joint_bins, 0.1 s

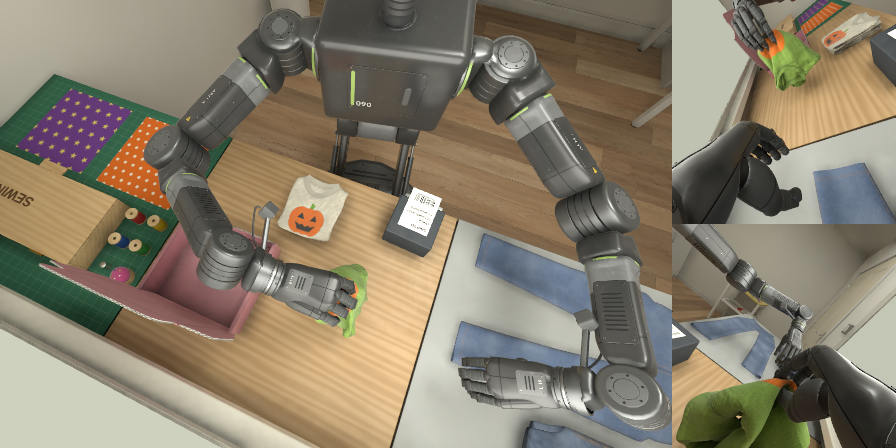R joints 81 35 -62 89 116 -55 -45, 532 -11 204, 6 46 -88, 8 88 47, 0, tips 18 49 120, 28 57 126, 4 55 124, -13 50 121, -28 53 109. L joints 82 40 -57 52 107 -89 -74, 603 283 117, 1 -8 -100, -11 99 -8, 47, tips 15 -16 125, 21 -77 126, 4 -78 125, -13 -78 122, -27 -80 110. Torso joints 206. Base. Camera 613 -1 779, -36 -8 -93, -19 98 -1

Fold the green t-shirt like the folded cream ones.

128 135 133 129 131 123 127 0 128 128 128 128 128 128 128 128 128 128 128 128 128 128 128 128 128 128 128 128 128 128 125 128 128 128 128 128 128 128 128 128 128 128 128 128 128 128 128 128 128 128
